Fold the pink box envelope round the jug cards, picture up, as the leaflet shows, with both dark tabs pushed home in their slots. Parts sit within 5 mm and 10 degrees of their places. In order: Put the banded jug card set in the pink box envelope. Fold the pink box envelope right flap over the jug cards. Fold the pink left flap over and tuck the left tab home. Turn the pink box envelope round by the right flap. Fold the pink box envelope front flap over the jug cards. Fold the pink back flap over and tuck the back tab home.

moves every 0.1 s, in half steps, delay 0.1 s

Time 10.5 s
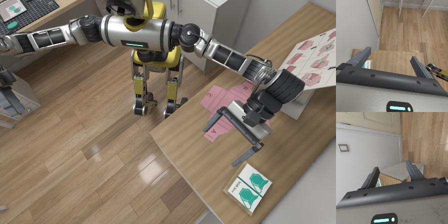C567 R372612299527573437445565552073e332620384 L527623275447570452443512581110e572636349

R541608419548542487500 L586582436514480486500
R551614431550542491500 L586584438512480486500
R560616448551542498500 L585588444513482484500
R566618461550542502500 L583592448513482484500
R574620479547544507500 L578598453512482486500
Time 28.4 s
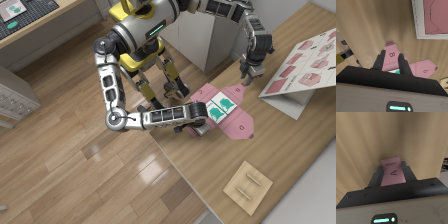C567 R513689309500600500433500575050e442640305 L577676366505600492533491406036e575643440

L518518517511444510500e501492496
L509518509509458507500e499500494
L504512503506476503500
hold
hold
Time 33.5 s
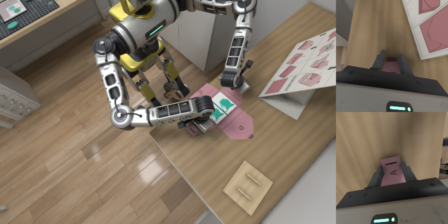C567 R514685309486598488434500575050e448637307 L582684370560572535544506411038e564617413

R507460507464500539500e583438541 L511484510501560522497e520478543
R503480505481500519500e541456522 L513486510501560522500e528476583
R498506498503500494500e489480494 L515492510501562522496
R493526493527500470500e440492467 L517492509501562522500
R491540493539500457500e406514453 L517498509501562520496
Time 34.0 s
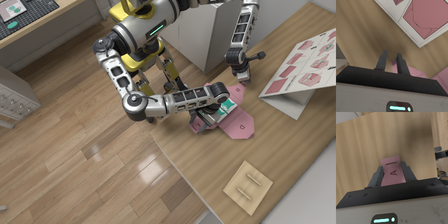C567 R515681310471592474434500575050e461625312 L585680372555584502488510401027e573610434

R493536495536500461500e415526461 L515506508501562520500
R496526497527500472510e441520477 L511512506501562520497
R500522500517500482514e461520488 L506522503501562522500
R500516498510500487500 L502518498501558520500
R500510500505500493500 L498516498500540514500
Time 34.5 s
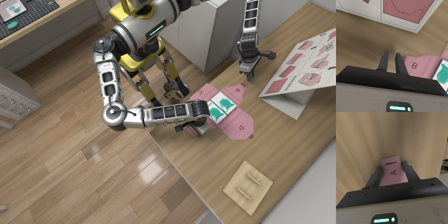C567 R513689309498600498434500575059e443629305 L588683373531592478436503423020e576613454

R500506500502500498495 L496516497501522508500
L497518495
R500504498500500500495 L495522493
L491518493
R500504498500500500495 L491508493
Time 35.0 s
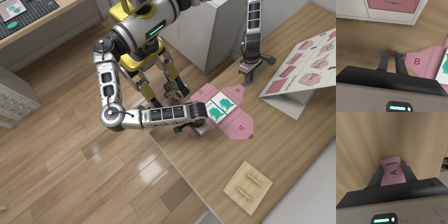C567 R513689309500600500434500575050e441630304 L587688372523594474425500434020e577616456

L491500491
L491498491
L493494493
L491490493
L489492490
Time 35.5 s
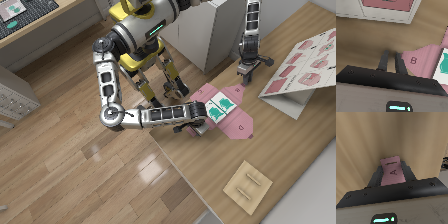C567 R513689309500600500434500575050e441630304 L585687371523594474425500433020e577616454

L489496490
L490502488
L488506488
L490508488
L491508491
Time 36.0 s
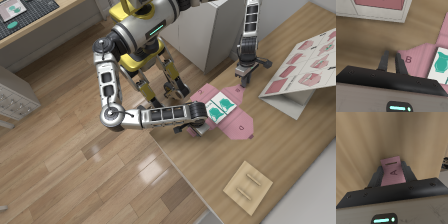C567 R513689309500600500434500575050e441630304 L582687368523594474425500433020e576615451

L491506491
L487502490
L484502485
L486500488
L495502495
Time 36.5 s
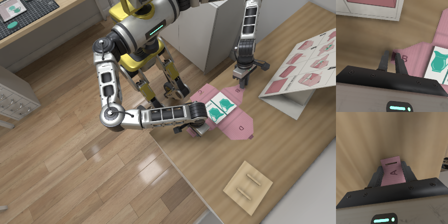C567 R513689309500600500434500575050e441630304 L579687365523594474425500433019e576615448

L506502503500500500495
L509502505
L505500505
L504500503500500500495
hold
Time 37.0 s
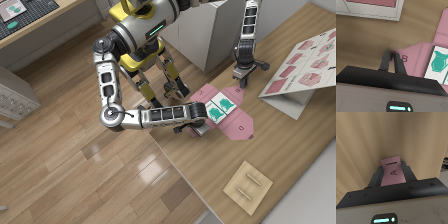C567 R513689309500600500434500575050e441630304 L579687366523594474425500433009e576616448

L500502500500500500497
L500502500
L500502500500500500497
hold
hold
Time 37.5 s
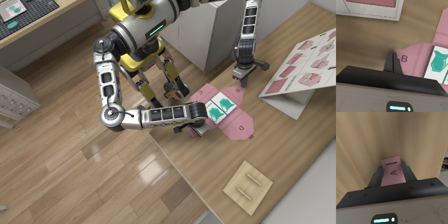C567 R513689309500600500434500575050e441630304 L579687366523594474425500434000e576616449

hold
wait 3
R500502500498500502500
R500494500495500505500
R502482500490500511500
R504468503483500520500
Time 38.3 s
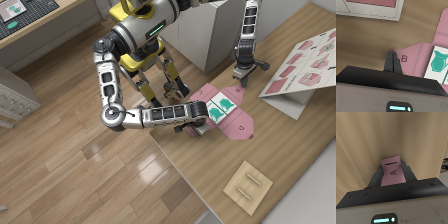C567 R513688309498600498434500575050e442630304 L579687366523594474425500434000e576616449

R507460505475500529500
R512454512466500537500
R519450519459500544500e608438563
R527450524457498546500e617432584
R529456525461498541500e603444592
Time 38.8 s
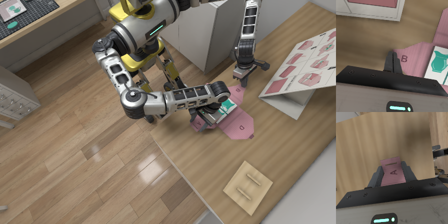C567 R516677312466589471434500575050e461620313 L580687366523594475425501433000e576616449

R511482510486500514500e541456547
R493512493512500486500e472468486
R481534481532500464500e422486440
R479540481537500459516
R486534488529500468500
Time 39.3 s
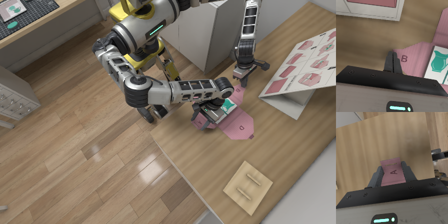C567 R516677311470591473433500575050e466610318 L580687366523594474425500434000e576616449

R491524493519500483500
R498510498509500493500
hold
R500500500
hold
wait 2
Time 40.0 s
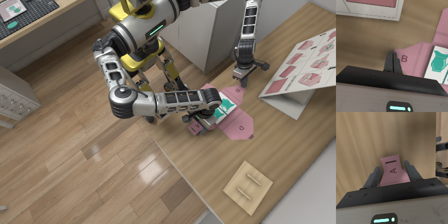C567 R514681310482597484433500575066e455612311 L579687366523594474425500434000e576616449

R497486495498492498500
R493474491498478498500
R488470486496456497500
R484474483496436497497
R481480479494426497500
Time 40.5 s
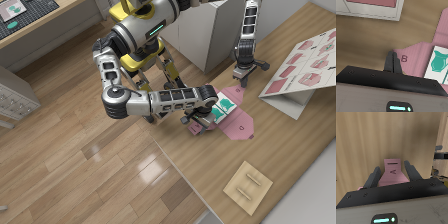C567 R513676308488597479418502557066e451610309 L580687366523594474425500434000e576616449

R477486476494424497500
R478494474494424497500
R478502474494424497500
R479512477494424497500
R483522481494424497467e435514490
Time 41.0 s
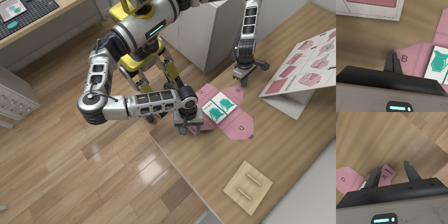C567 R507674302509596472401506491063e434610305 L580687366523594474425500434000e576616449

R488530486494424497500
R493532491494428497500
R499534496496446497500
R504528503496468501505
R512492512486486512500
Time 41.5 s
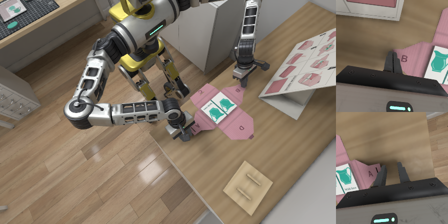C567 R505682299526594478423507437030e420615303 L580687366523594474425500434000e576616449

R521452519476494525510
R527432524473500530500
R532434531473500530511e598440531
R535444534473500530500
R539454536475500529511
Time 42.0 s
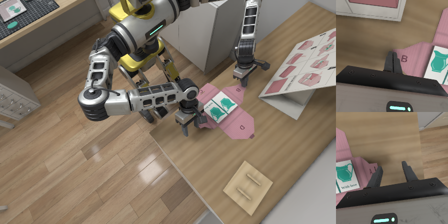C567 R510669304506591459428476435054e436606306 L580687366524594475426501433000e576616449

R541466537480502523500
R543484539485500516506
R545498539495500503500
R545512539509500491500
R537528534522502477500
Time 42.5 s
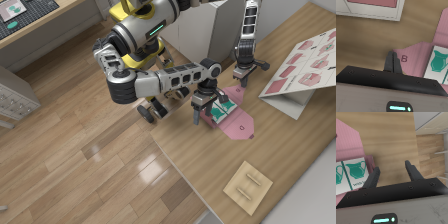C567 R521663314494586449432459439070e458600317 L580687366523594474425500433000e576616449

R528538527531500466500
R520546517539500457500
R516552515544500450495
R516560515554500439500e397574446
R516560517560500436500e388586455
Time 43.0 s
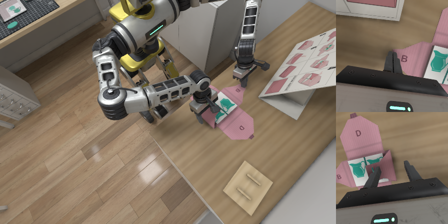C567 R528675320528594479425508434065e448610309 L580687366523594474425500433000e576616449

R512544512544500452500
R509526507522500473494
R507512505510500489500
R503508505505500497494
R505504505500500500500
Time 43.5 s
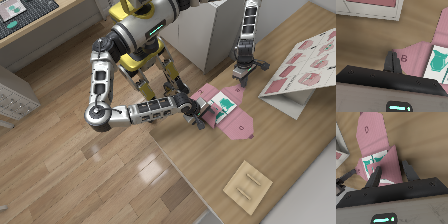C567 R531683322556583504434547442052e431624302 L579687366523594474425500433000e576616449

R505502505495500503495
R505500505490500511500
R507498505485500516493
R509498507483500520500
R509498507483500520494
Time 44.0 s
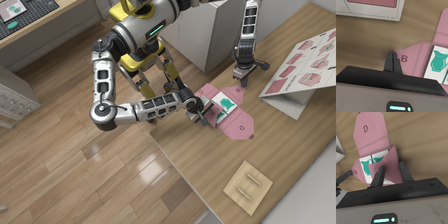C567 R532683323549587497430537439041e436622303 L580687366523594474425500433000e576616449

R511496510
R511496510
R511498510
R511500508500498500500
R507502505
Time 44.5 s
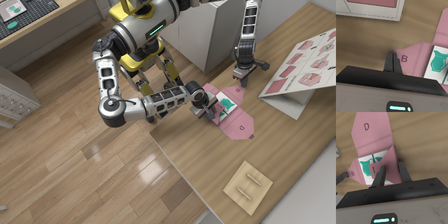C567 R535683326542590492428528437035e444620305 L580687366523594474425500433000e576616449

R502502500502500498497
R495502495503500496500
R489502490503500494500
R489504490
R495508495
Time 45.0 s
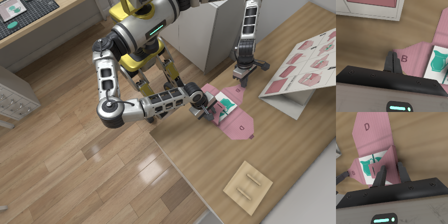C567 R534683325545589493429531437032e443620305 L580687366523594474425500433000e576616449

R500514500500500502500
R502516502
hold
R500512500
hold
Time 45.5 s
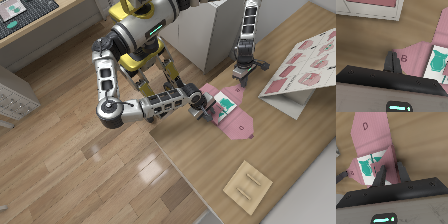C567 R534684325545589493429531437033e442621305 L580687366523594474425500433000e576616449

hold
hold
L498486498502500498500
L495468495507500493500e494474485
L489452490514500486500e489462466
L482444483519500481500e482454447
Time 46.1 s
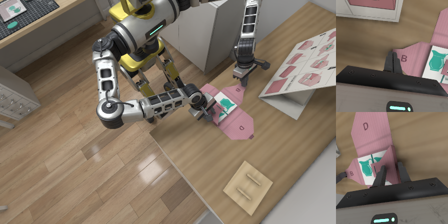C567 R534684325545589494429531437033e442621305 L579684366525594476425503433000e576614447

L473438476524502475500
L465438466529502470500
L460446460531500468500
L461462464531500466500
L493498493532500464500
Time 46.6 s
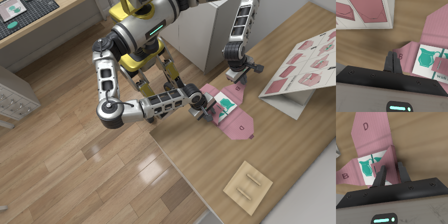C567 R534684325545589494429532437033e442622305 L572669359548588497430536438000e567601427

L527532524532502464500
L536544532520502477500
L525540522507500493500
L516528513495500505500
L511520508490500513524
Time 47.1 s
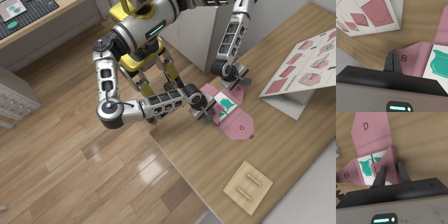C567 R534684325545589494429532437033e442622305 L575674362567573514442563448000e561603415

L506514503488500514500
L502506500490500511500
L493482493
L490458488495500505500e495474509
L511458508483500520500
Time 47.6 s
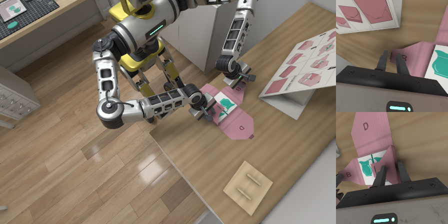C567 R534684325545589494429532437033e442622305 L576676363560579508437554444025e565604421

L541474535469500534504
L554498545463500541500
L545520537466500539500
L527552522468500536500
L509574507471500532500
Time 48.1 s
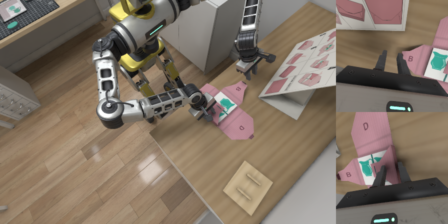C567 R534684325545589494429532437033e442622305 L584671370536592487427519435029e574605447

L498570498478500525500
L493548493486500514505e504524511
L489512490497500504500
L488480488507500493505
L486458486515500484500
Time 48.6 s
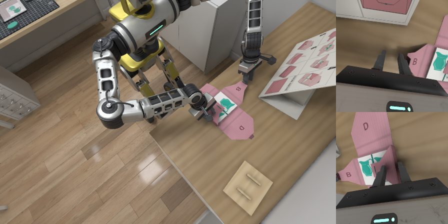C567 R534684325545589494429532437033e442621305 L584685370519594471425495434034e576614455

L486450486519500479509
L483448481524500473500
L477448476529500470508
L470452471529500470500
L467460467527500472507
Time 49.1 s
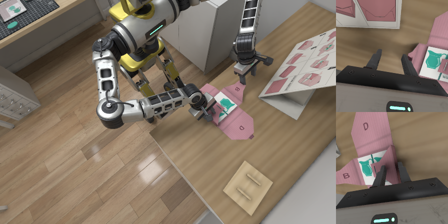C567 R534684325545589494429531437033e442621305 L579672365538592488427522435055e572604440

L465474466520500477500
L463488466513500484503
L465506466502500498500
L466522469490500513500e494508483
L475534476476500527500
